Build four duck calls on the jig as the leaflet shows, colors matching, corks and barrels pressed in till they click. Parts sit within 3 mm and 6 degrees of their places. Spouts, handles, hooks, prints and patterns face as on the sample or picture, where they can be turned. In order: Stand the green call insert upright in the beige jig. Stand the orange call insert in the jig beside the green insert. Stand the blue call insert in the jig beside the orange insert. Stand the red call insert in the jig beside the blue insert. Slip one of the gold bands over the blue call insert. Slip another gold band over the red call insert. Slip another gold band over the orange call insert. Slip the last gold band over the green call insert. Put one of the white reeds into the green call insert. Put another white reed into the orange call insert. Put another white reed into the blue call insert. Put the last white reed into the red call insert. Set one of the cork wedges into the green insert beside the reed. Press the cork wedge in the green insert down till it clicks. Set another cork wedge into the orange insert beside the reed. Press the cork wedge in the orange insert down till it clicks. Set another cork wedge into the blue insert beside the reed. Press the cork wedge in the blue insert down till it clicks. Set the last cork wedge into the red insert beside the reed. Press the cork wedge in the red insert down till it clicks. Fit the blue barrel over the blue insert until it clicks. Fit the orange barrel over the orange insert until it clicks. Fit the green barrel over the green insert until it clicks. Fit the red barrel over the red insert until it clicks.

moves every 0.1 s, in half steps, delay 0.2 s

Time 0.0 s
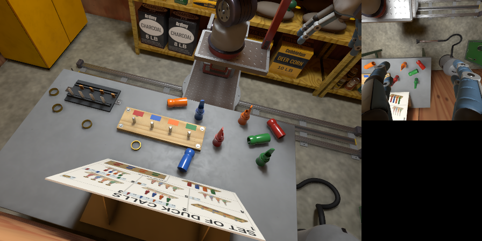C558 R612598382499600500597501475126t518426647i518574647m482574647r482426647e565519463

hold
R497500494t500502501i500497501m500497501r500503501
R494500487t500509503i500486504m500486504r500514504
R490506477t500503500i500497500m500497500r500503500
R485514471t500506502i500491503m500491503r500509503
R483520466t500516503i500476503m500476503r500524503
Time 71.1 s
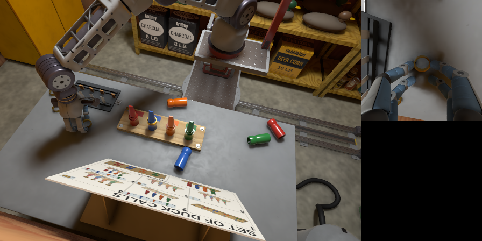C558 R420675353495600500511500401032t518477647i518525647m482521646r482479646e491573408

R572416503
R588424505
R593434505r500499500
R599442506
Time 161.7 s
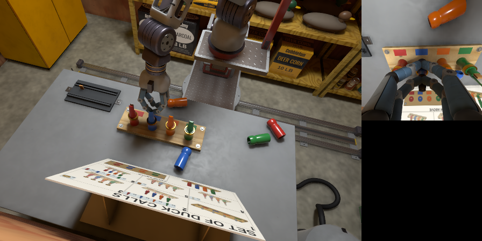C558 R487655359495598481597500475000t518493646i518506647m482506645r482494645e534531427

R458458519504498499500t500501499i500498499m500499499r500501499
R425474530504496499500t500497500i500503500m500504500r500496500
R397500538504494499500t500493500i500507500m500508500r500492500
R384520542506494500500t500495501m500506501r500493501
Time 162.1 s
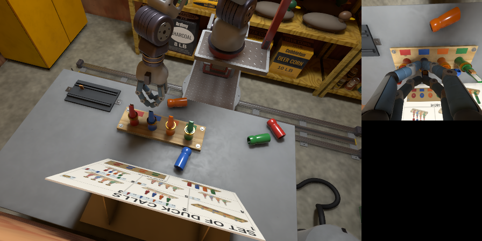C558 R483647362495599484597500475000t518493646i518506646m482507646r482493646e535529431

R379534544507494499500t500495501i500506501m500506501r500494501
R379536544506494500500t500496500i500505500m500504500r500496500
R379538544506494500500t500498500i500503500m500503500r500498500
R381538544506496500500t500498500i500503500m500502500r500498500
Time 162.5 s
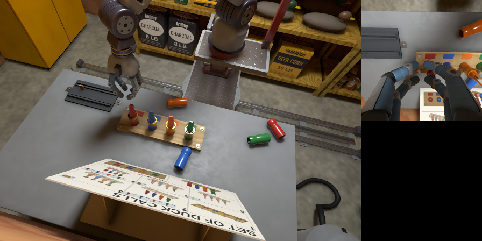C558 R460650371497599487598500480010t518487647i518512646m482513646r482486646e522534430

R380538546506496500500
R380536543506494500500t500498500i500503500m500502500r500498500
R384538542506494500500i500502500
R396538539506496500500
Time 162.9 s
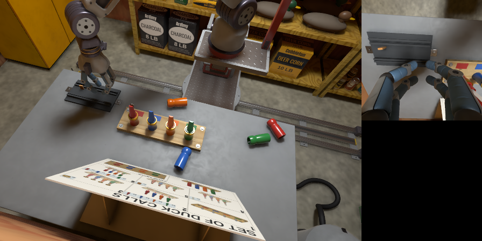C558 R435658380499600491599500483017t518484647i518516647m482516646r482484646e504545429

R423534528504496502500
R455526516
R481514506
hold
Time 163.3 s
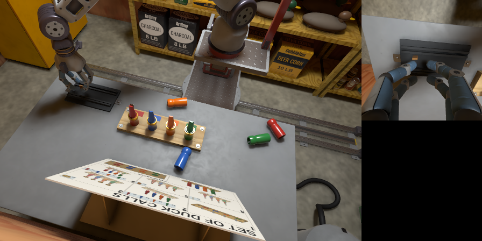C558 R413666389500600494599499487020t518482647i518518647m482518646r482482646e489559429

hold
hold
hold
hold
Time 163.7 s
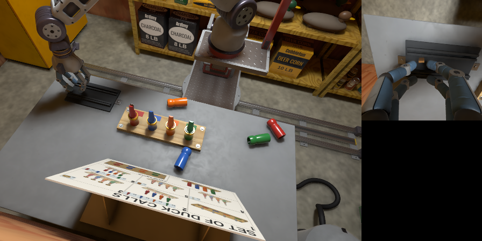C558 R411668389499600495599500487020t518482647i518518647m482518646r482482646e487561429

hold
R500508500
R500516500
R500520500
R500518500
hold
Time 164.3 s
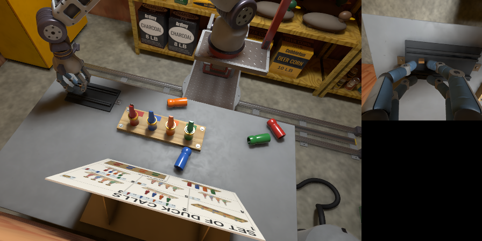C558 R411670389499600495599500487020t518482647i518518647m482518646r482482646e487561429

R500504500
Rt500502500i500498500m500499500r500501500
Rt500504500i500495500m500496500r500504500
Ri500496500
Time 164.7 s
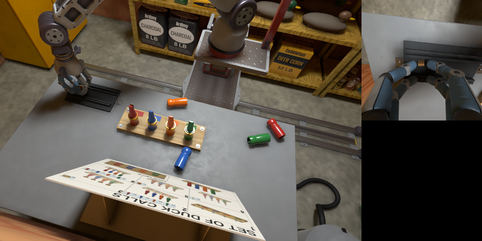C558 R411672389499600495599500487019t518483647i518518647m482518646r482482646e486562429

Rt500501500m500499500r500501500
Rt500501500i500498500m500499500r500501500
Rt500502500m500499500r500501500
hold
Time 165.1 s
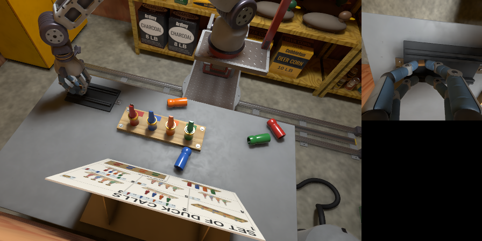C558 R411672389499600495599500487013t518486647i518514647m482515646r482485646e486562429

Ri500498499
Rm500499500r500501500
R500498500
R500486500
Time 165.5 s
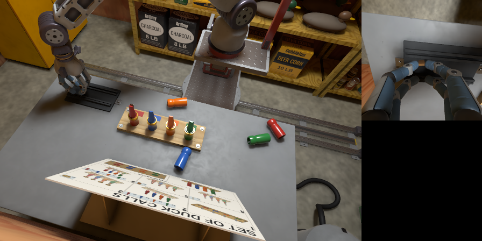C558 R411672389499600495599500487011t518487647i518514647m482514646r482486646e486562429

R504470496
R525448486499502499500
R548436473497504500500i500499500
R572438460494504503500
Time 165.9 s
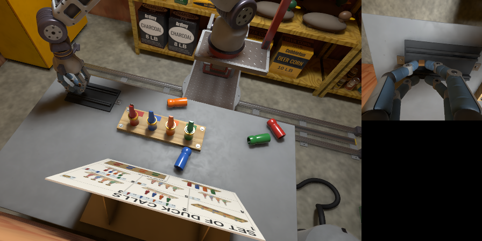C558 R412668389499600494599500487011t518487647i518514647m482513646r482487646e487561429

R588454448493504501500
R598462445493506501500
R600468443493506501500
R600468443492506500500
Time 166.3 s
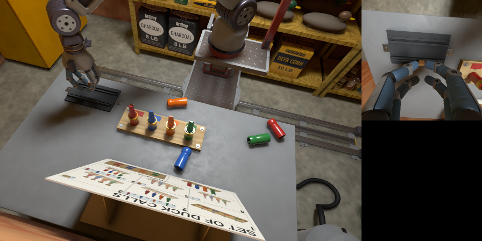C558 R427656379497600490599501484012t518487647i518514647m482513646r482487646e499549429

R600470443492506500500
R601470445490506501500
R600476443491506502500
R591488449493506501500
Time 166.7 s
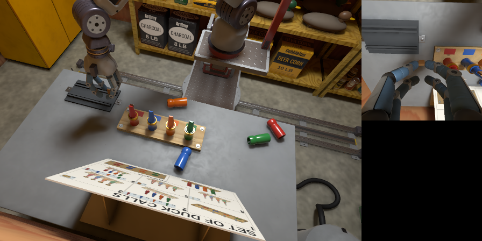C558 R449649367496599485598501479012t518487647i518514647m482513646r482487646e514539428

R578504455494504500500t500501499
R550518472496502498500
R525524486
R507518496
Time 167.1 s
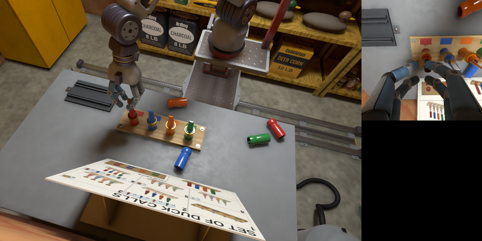C558 R466648357494598480597501476012t518487647i518514647m482513646r482487646e525534427

Ri500498499
hold
hold
hold
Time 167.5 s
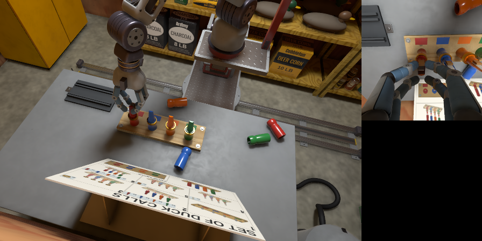C558 R468651356494598480597501475011t518487646i518514647m482513646r482487646e525535425

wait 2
R497502494499500499500
R495504488497500497500
R494508487497500497500
R496510490
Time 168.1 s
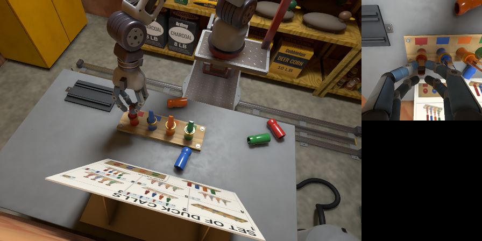C558 R468651355495598479597500475011t518487646i518514647m482513646r482487646e525535425

R499512496500498497500
R501512499
R500508500500500500500i500499500
Rt500499500i500501500
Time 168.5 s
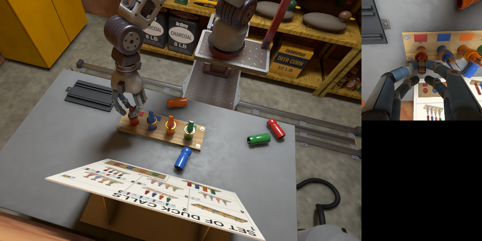C558 R467653353497598478597498476011t518487646i518514647m482513646r482487646e523537423

Rm500501500r500499500
Rt500499500i500501500m500502500r500498500
Rt500498500i500502500
Rm500502500r500498500
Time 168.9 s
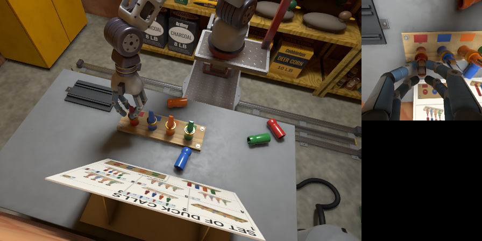C558 R467654353497598478597498476013t518486647i518515647m482513646r482487646e523537423

Rr500498500
hold
Rm500501500
hold
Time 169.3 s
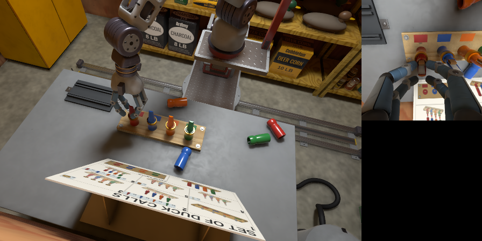C558 R467654353497598478597498476017t518484647i518516647m482516646r482485646e523537423

hold
R500486500t500501500i500499500m500499500r500501500
R500472500503500500500t500502500i500498500
R500466500504500502500t500501500
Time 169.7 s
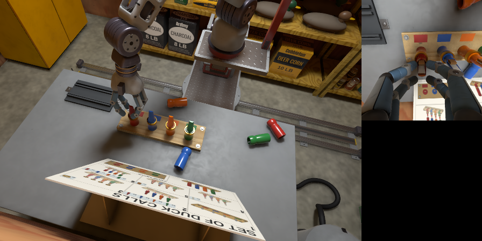C558 R467654353497598478597498476017t518484647i518516647m482516646r482484646e523537423

R501470501507500502500t500508497i500488495m500489496r500511496
R505474514t500501500i500498500m500499500r500501500
R507484529504502502500t500503501i500497501m500498501r500502501
R512494546t500502501i500500502m500500502r500501502
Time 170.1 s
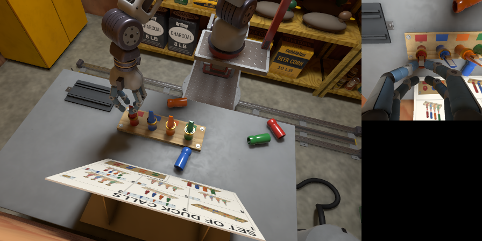C558 R468647354496598482597500476005t518489645i518510645m482511645r482489645e525535424

R513506550t500504501i500496501m500497501
R509522535t500505500i500495500m500495500r500505500
R502536509t500505500i500495500m500495500r500505500
R500542497m500495500r500505500
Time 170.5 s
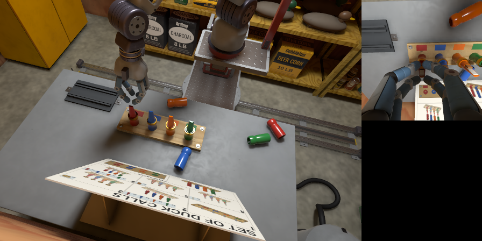C558 R470646363495598483597501475001t518491647i518509647m482510647r482490647e528532430

R499536496t500508496i500488494m500489495r500510495
R499532499t500505498i500492497m500494498r500506498
R500526500t500505498m500495498r500505498
R500530500501500499500
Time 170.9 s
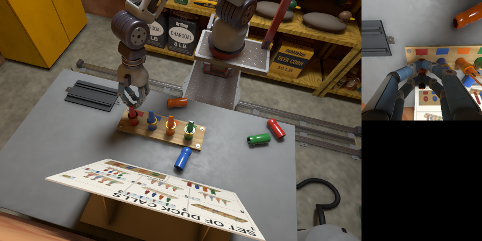C558 R470654363495598483597501475000t518494647i518506647m482506646r482494646e526534427

R500538500
R500546500t500504498i500493497m500496499r500504499
R503552500m500496500
hold
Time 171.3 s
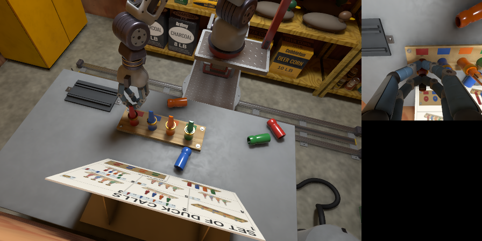C558 R469655363494598481597501475000t518494647i518506647m482506644r482494645e525534427

R503550500t500504498i500494497
Rr500504501
Rm500496502
R504546499t500503498
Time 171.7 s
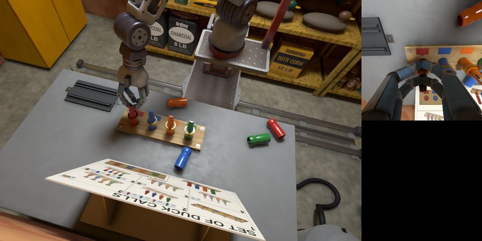C558 R469656362493598479597501475000t518494647i518506647m482506643r482494643e525534427

R504532499m500497502
R503518500i500495498
R504504504
R504490507r500503501
R505474509
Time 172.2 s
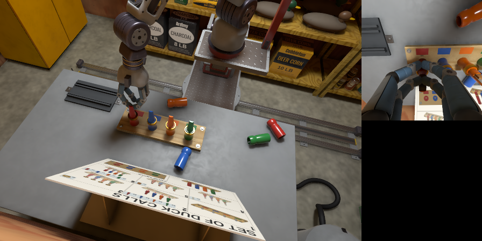C558 R469655363494598480597501475000t518494646i518506647m482506644r482494644e525534427

R507458505r500503499
R520442490506502497500t500501499i500498498m500499499r500501499
R536434471512504495500t500498500i500502500m500502500r500498500
R552448459515506492500t500492500i500508500m500507501r500493501
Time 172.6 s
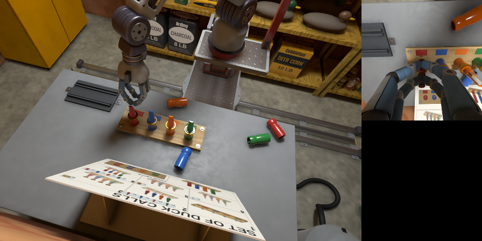C558 R471650364495598483597500475000t518494646i518506647m482507646r482494646e528532430

R559468452517506492500t500495500i500505501m500504501r500496501
R562486450517506492500t500494500i500507500m500506500r500494500
R562496450517506492500t500498500i500504500m500503500r500497500
R562502450517506492500t500495500i500506500m500506500r500494500
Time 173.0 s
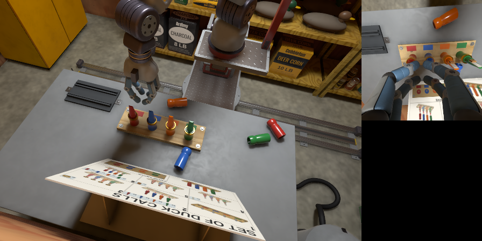C558 R480639357499600493596499472008t518488646i518511647m482511647r482489647e533531427

R561506448516508494500t500498500i500503500m500503500r500497500
R561512448516508494500t500495500i500505500m500505500r500495500
R562516450516506494500t500498500i500502500m500502500r500498500
R562522450517506492500t500495500i500505500m500505500r500495500
